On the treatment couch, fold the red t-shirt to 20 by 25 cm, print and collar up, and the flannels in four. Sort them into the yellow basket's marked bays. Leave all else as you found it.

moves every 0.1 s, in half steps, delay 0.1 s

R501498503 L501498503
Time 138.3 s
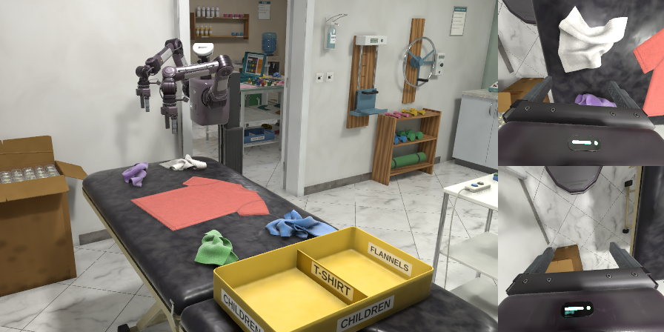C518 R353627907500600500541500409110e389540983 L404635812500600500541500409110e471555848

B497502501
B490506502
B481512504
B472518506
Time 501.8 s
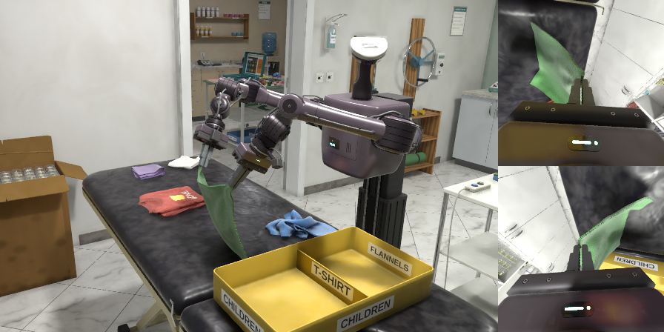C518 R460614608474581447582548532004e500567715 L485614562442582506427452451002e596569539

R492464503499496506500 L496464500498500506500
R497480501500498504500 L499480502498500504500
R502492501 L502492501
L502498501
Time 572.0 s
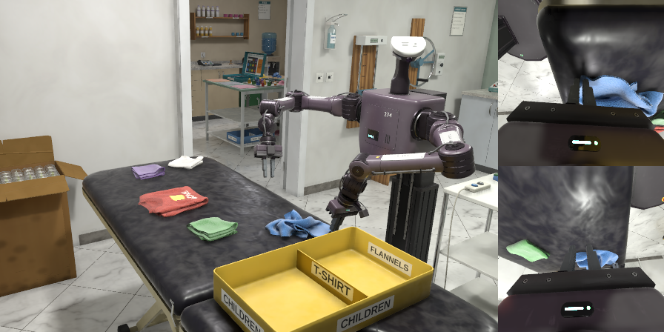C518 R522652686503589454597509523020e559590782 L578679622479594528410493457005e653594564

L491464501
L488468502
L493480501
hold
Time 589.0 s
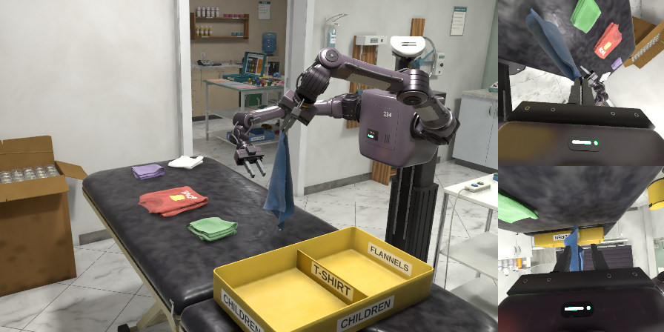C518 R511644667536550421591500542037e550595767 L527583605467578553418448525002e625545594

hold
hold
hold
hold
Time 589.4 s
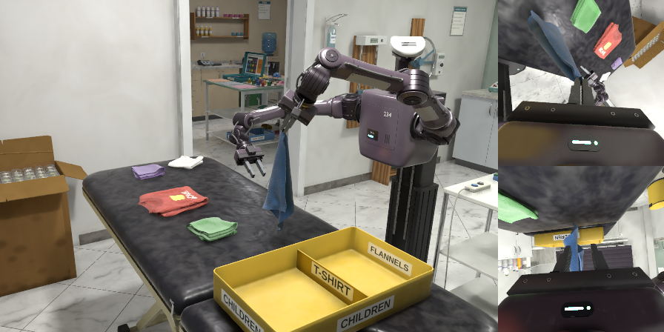C518 R511644667536550421591500542037e550595767 L527583605467578553418448525002e625545594

hold
hold
hold
hold
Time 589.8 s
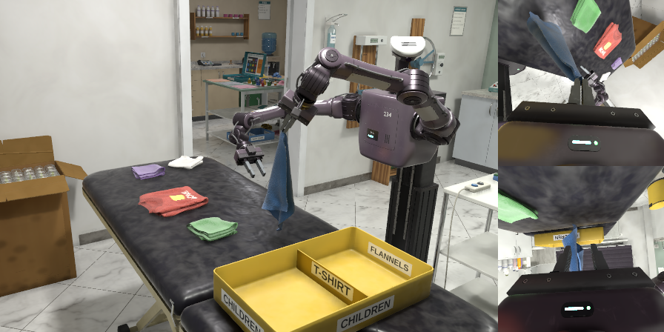C518 R511644667536550421591500542037e550595767 L527583605467578553418448525002e625545594

hold
hold
hold
hold
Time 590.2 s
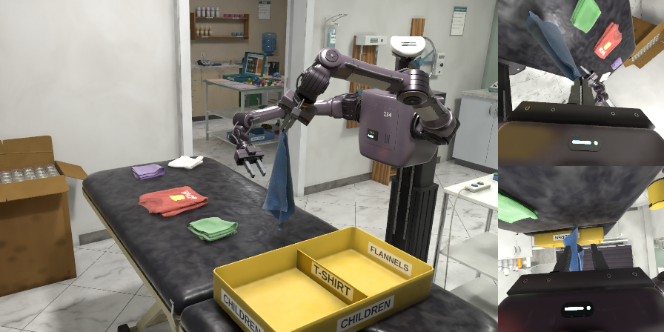C518 R511644667536550421591500542037e550595767 L527583605467578553418448525002e625545594

hold
hold
hold
hold
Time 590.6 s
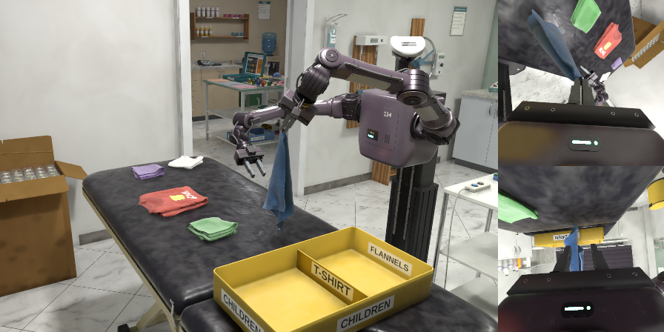C518 R511644667536550421591500542037e550595767 L527583605467578553418448525002e625545594

hold
hold
hold
hold
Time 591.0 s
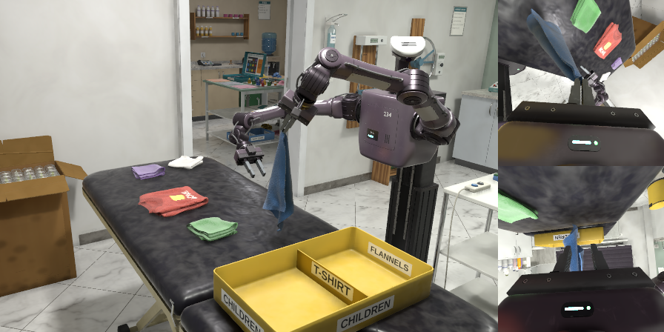C518 R511644667536550421591500542037e550595767 L527583605467578553418448525002e625545594

hold
hold
hold
hold
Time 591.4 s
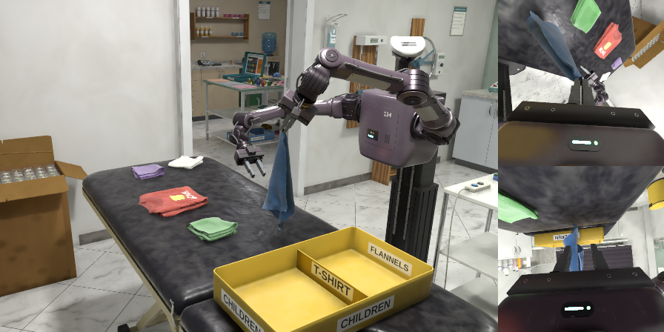C518 R511644667536550421591500542037e550595767 L527583605467578553418448525002e625545594

hold
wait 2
R506488476498494499497
R508476451496488498500
R512468427494482498500 L505500498
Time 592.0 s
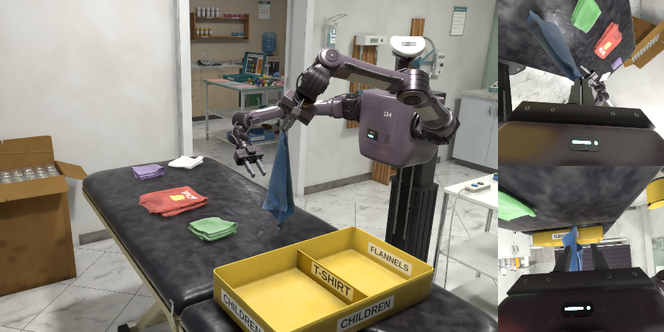C518 R511642664539548422589500545037e549595765 L527583605467578553418448525002e625545594

R518466412495480496500
R527472407495480496500
R534480410493482497493
R541486411493482497500
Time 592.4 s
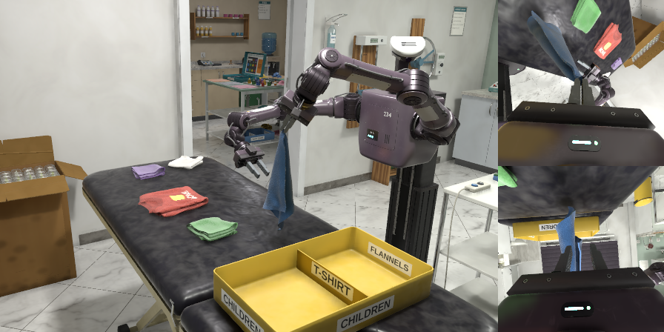C518 R515636645552544427582499558028e543592746 L527583605467578553418448525002e626545594

R543492416494482498500
R536496433497488497500
R527498453497492497500
R516498478
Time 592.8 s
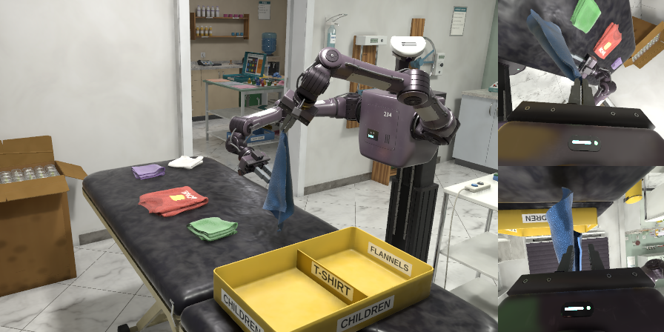C518 R523635628561540432574499567027e542590727 L527583605467578553418448525002e626545594

hold
hold
hold
hold
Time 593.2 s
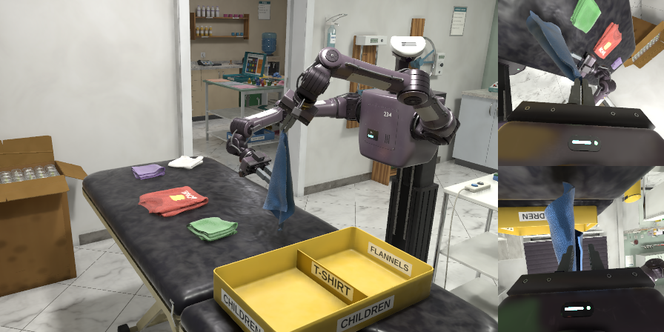C518 R523635627562539432574500568027e543590724 L527583605467578553418448525002e626545594

hold
hold
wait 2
R509498499
R521504492
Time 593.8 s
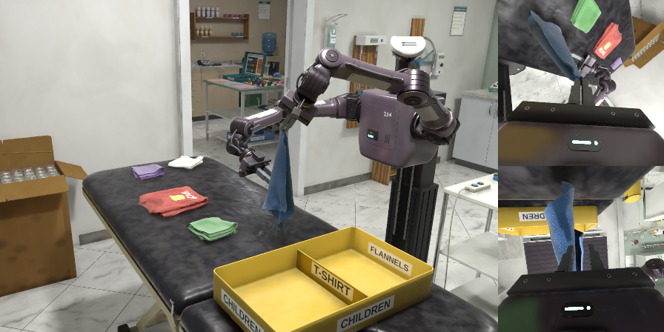C518 R523635627562539432574500568027e543590724 L527583605467578553418448525002e626545594

R532512481
R536516476
R537514475
R533516473
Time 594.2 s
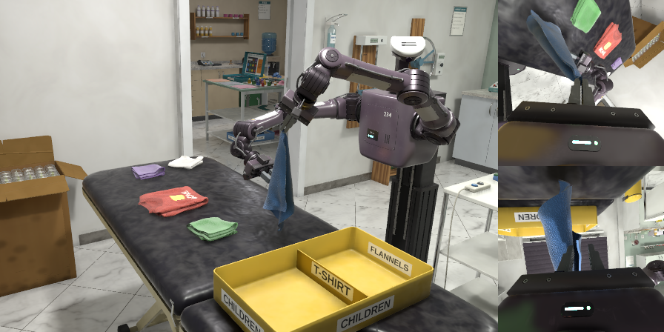C518 R528637623562539432574500568027e543594725 L527583605467578553418448525002e626545594

R529514473
R520508485
hold
hold
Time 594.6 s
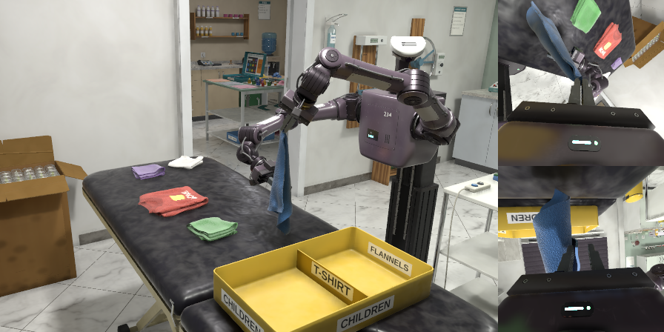C518 R534641618562539432574500568027e543597723 L527583605467578553418448525002e626545594

R504498502
hold
hold
hold
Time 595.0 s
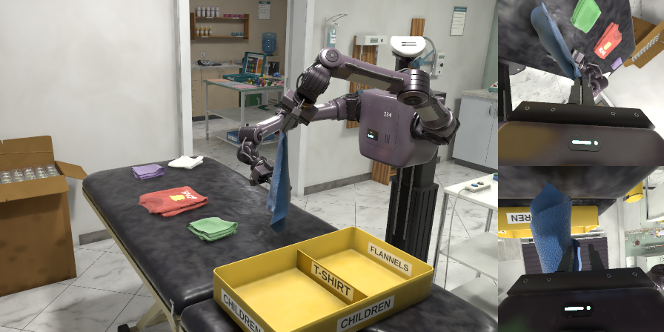C518 R534641618562539432574500568027e543597723 L527583605467578553418448525002e626545594

hold
R501498503499502502486
R499498502499502502473
R498500499
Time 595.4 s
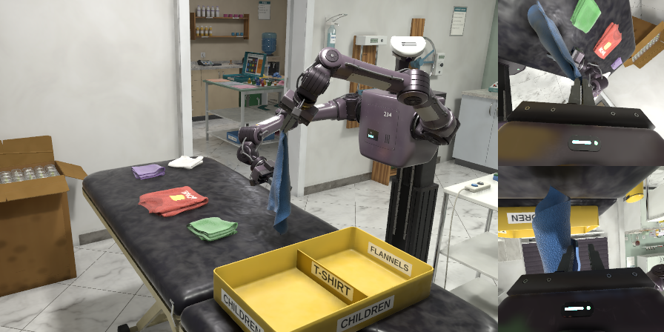C518 R534641617562539432574500567027e543598724 L527583605467578553418448525002e626545594

R499498497498500499500
hold
hold
hold
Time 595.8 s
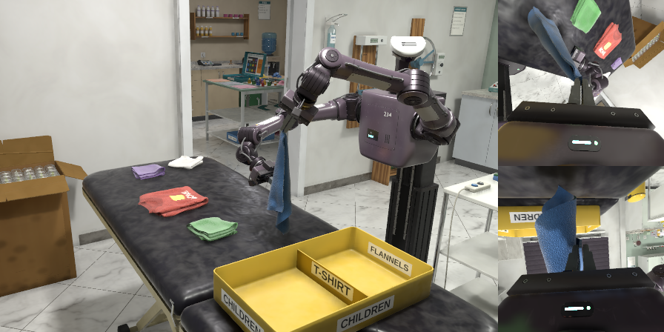C518 R532641617561539431574501567003e543597723 L527583605467578553418448525002e626545594

hold
hold
hold
hold
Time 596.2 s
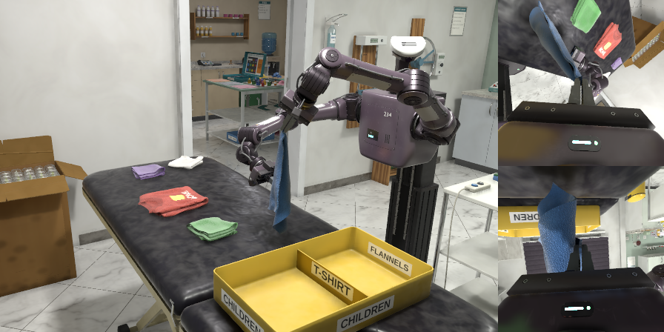C518 R533641617562539431574501567003e543597723 L527583605467578553418448525002e626545594

hold
R505500504
hold
hold
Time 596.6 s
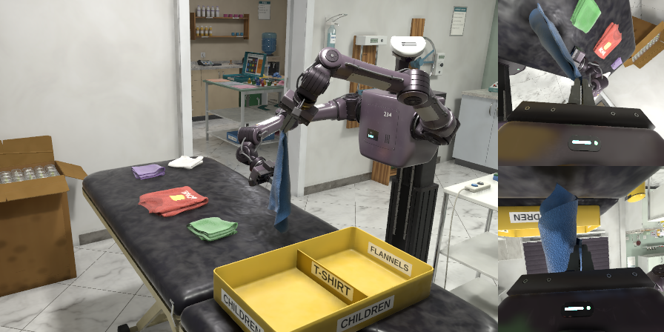C518 R533641617562539431574501567003e543598723 L527583605467578553418448525002e626545594

hold
hold
hold
hold
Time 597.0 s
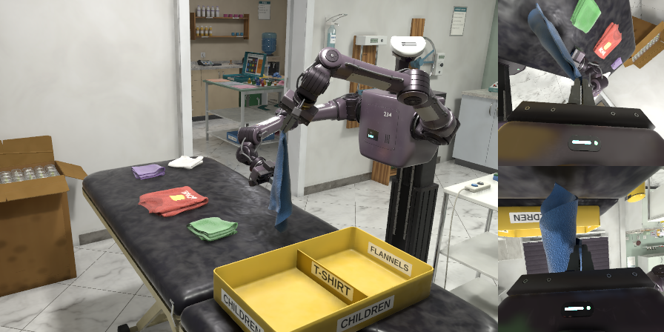C518 R533641617562539431574501567003e543598723 L527583605467578553418448525002e626545594

hold
hold
hold
hold
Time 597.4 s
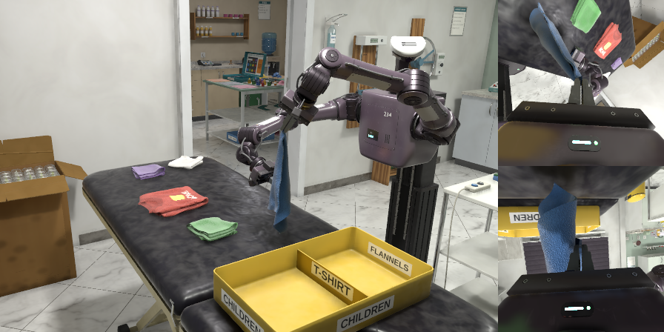C518 R533641617562539431574501567003e543598723 L527583605467578553418448525002e626545594

R504498502
hold
R498496506502502505500 L503500497500496500500
R490496513504506511500 L502502490499490502500
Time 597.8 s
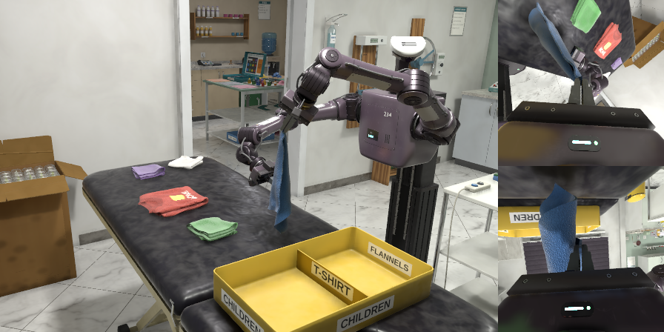C518 R533641617562539431574501567003e543598723 L527583605467578553418448525002e626545594

R478492521505510518500 L503504484499484502500
R470488529508514523500 L503508477499478502500
R464482533510516526500 L504512471499474502500
R462482534510516526500 L506514470499472502500
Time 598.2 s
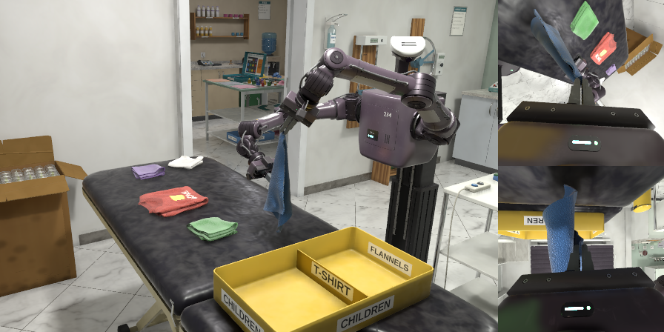C518 R527639621551549429578507562003e542596731 L527584601460578549416447515002e629548588

R460478533510516526500 L507518468499472502500
R457474534510516526500 L505522467499474502500
R457468534510514528500 L505526469499474502500
R458462532508514527500e500464526 L506532472499472502500
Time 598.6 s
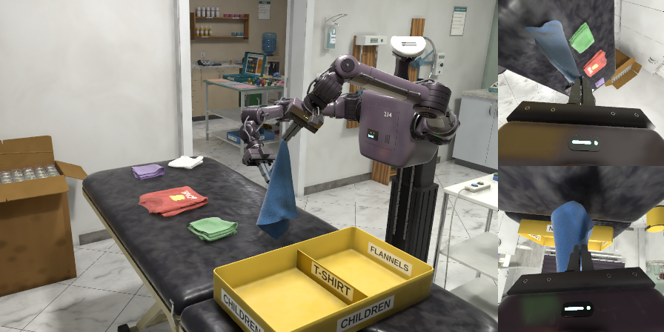C518 R518635628531563429583519553003e542591740 L527588594450577539416446498002e636553579

R458458528509516525500 L507536475499472502500
R460456522510516526500 L505536478499474502500
R463456519510516526500 L503538484499474502500
R465456515510516528500 L499540487499472502500
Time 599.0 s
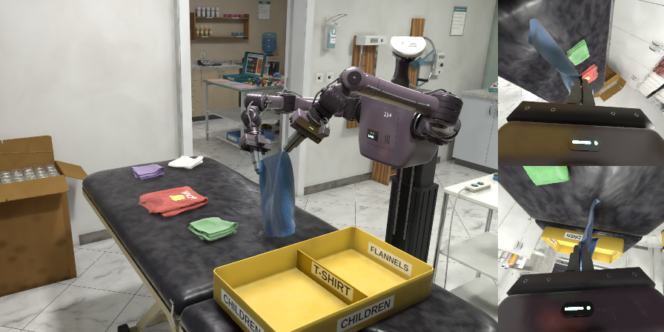C518 R508626634509572431583532545003e543584746 L528596588442577527418445481002e642560573

R467456512508516527500 L496540489499472502500
R470456509509516525500 L494536493499474502500
R472460505509514525500 L494534498499476502500
R477466503509512524500 L494528499499476502500
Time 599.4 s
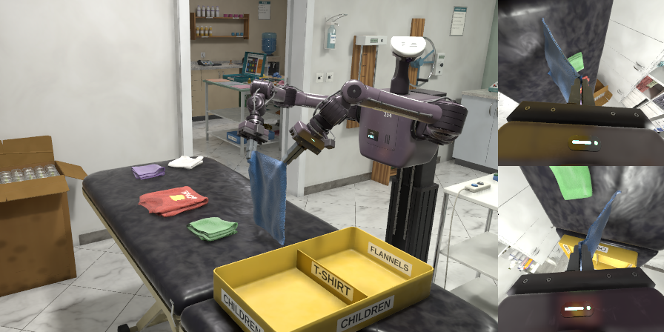C518 R500617637486576437580546538003e543577746 L527605585437577514424444465002e644565570

R484474502507512518500 L494522499499480502500
R487480501504510515500 L495516502498486499500
R493486501502504510500 L497510501498492499500
R498494504 L500502500500496500500
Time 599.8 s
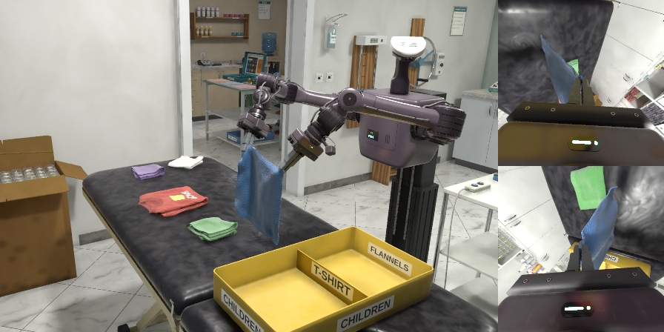C518 R496611637470576443576556534003e544573744 L525610585435576505431444455002e643567570

hold
hold
hold
hold
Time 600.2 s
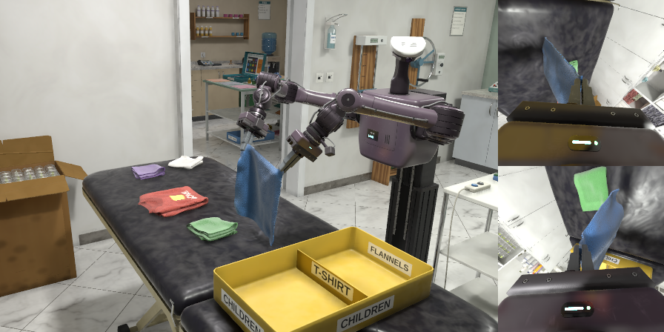C518 R495610637468576443575556534003e544573744 L524611585435576504431444454002e643567570

hold
hold
L504498502
hold
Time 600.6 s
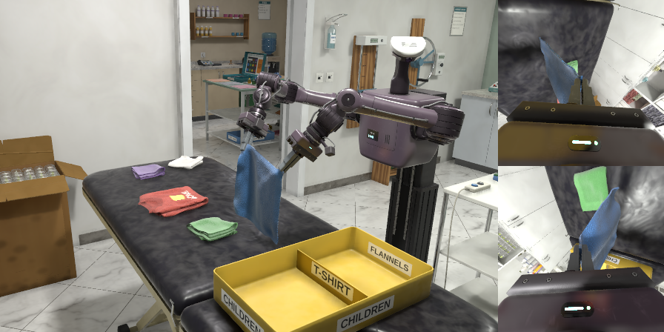C518 R495610637468576443575556534003e544573744 L524611585435576504431444454002e643567570

hold
hold
hold
hold
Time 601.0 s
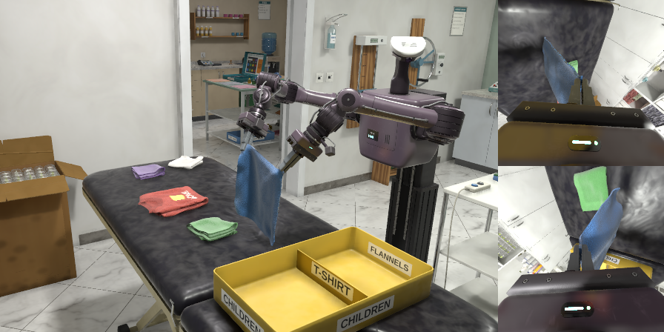C518 R495610637468576443575556534003e544573744 L524611585435576504431444454002e643567570

hold
hold
hold
hold
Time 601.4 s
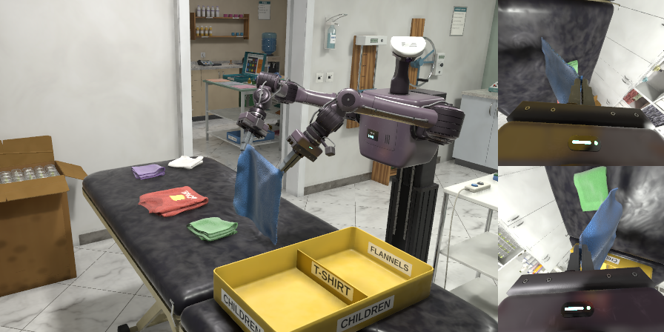C518 R495610637468576443575556534003e544573744 L524611585435576504431444454002e643567570

hold
hold
hold
hold
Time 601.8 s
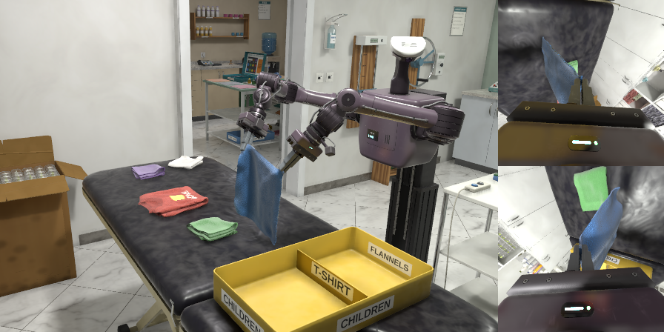C518 R495610637468576443575556534003e544573744 L524611585435576504431444454002e643567570

hold
hold
hold
hold
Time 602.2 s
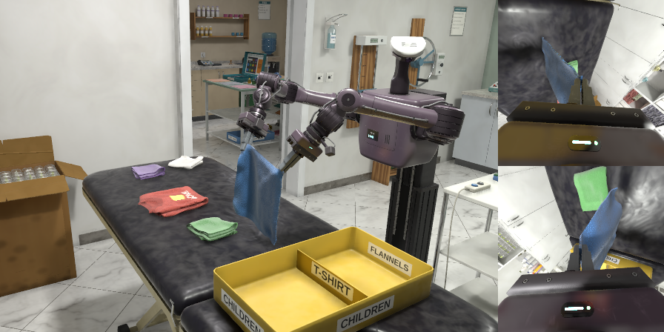C518 R495610637468576443575556534003e544573744 L524611585435576504431444454002e643567570

hold
hold
hold
hold
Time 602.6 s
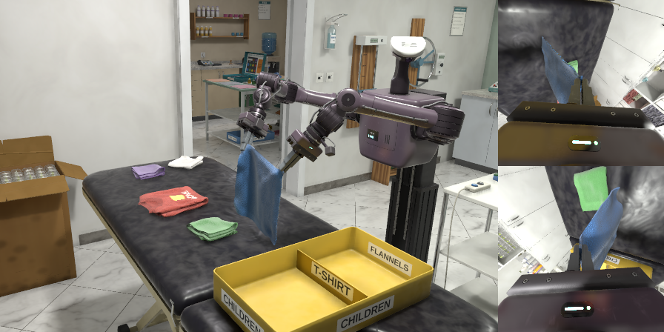C518 R495610637468576443575556534003e544573744 L524611585435576504431444454002e643567570

hold
hold
hold
hold
